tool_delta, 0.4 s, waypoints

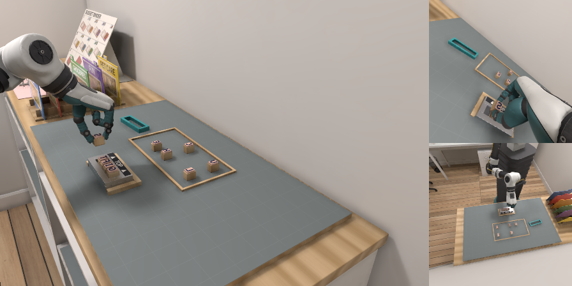R -259 342 710, 0 100 0, 83 0 56, 10, tips 15 28 124, 15 62 125, 6 45 63, -10 43 56, -22 42 50. Base. Camera 440, 1 45 89, 100 -2 0

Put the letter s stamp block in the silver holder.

R499500516500499501490t502520494i503481493r500500500l500500500 B500500500
